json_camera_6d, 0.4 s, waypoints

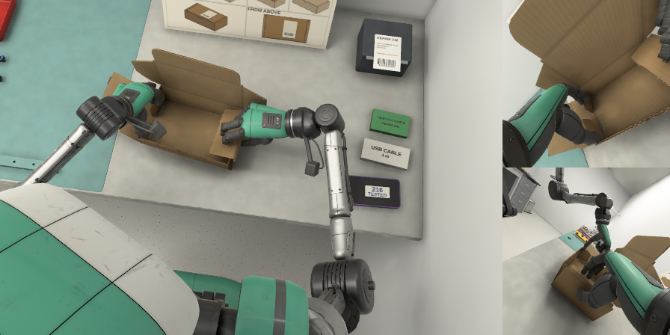R -32 -61 1052, -52 22 83, -85 -23 -47, 30, tips 15 26 124, 23 71 125, 6 70 125, -10 40 62, -21 39 56. L -232 -115 1058, -2 33 95, -29 90 -32, 68, tips 16 -5 125, 23 -88 125, 7 -89 125, -10 -40 66, -21 -39 59. Base. Camera 1829, 3 -34 -94
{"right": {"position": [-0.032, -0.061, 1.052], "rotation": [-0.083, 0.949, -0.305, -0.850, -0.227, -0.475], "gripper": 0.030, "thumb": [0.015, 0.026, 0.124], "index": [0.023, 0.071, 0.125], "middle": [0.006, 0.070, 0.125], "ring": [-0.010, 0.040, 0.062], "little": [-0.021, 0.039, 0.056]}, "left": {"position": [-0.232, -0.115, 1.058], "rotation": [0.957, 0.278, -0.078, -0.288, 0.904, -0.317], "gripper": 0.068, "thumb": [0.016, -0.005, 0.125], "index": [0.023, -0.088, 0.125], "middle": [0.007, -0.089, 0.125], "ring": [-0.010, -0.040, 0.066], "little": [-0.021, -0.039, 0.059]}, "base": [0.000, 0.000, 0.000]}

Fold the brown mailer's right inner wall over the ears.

{"right": {"position": [-0.042, -0.061, 1.060], "rotation": [-0.106, 0.936, -0.334, -0.807, -0.278, -0.522], "gripper": 0.028, "thumb": [0.015, 0.025, 0.125], "index": [0.023, 0.070, 0.125], "middle": [0.006, 0.068, 0.125], "ring": [-0.010, 0.041, 0.060], "little": [-0.021, 0.041, 0.056]}, "left": {"position": [-0.232, -0.115, 1.060], "rotation": [0.957, 0.279, -0.078, -0.289, 0.901, -0.322], "gripper": 0.070, "thumb": [0.013, -0.005, 0.124], "index": [0.023, -0.088, 0.125], "middle": [0.007, -0.091, 0.126], "ring": [-0.010, -0.040, 0.065], "little": [-0.021, -0.039, 0.059]}, "base": [0.000, 0.000, 0.000]}
